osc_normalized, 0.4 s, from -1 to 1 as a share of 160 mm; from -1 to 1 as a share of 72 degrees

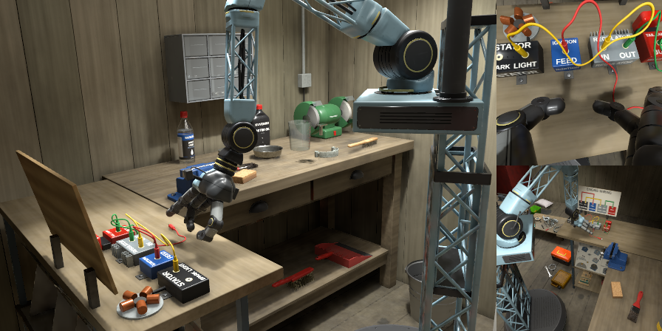R 544 444 56, 34 38 -86, 76 -65 2, 44, tips 0 -35 158, 30 121 160, 0 32 160, -30 125 156. Base. Camera 33 1384 510, 34 -91 -25, -94 -34 -4

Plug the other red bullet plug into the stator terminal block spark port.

[0.216, -0.328, -0.025, -0.218, 0.085, 0.351, 0.42, 0.000, 0.000, 0.000, 0.000, 0.000, 0.005, 0.000, 0.000, 0.000, 0.000, 0.000, 0.000, 0.000, 0.000, 0.000]
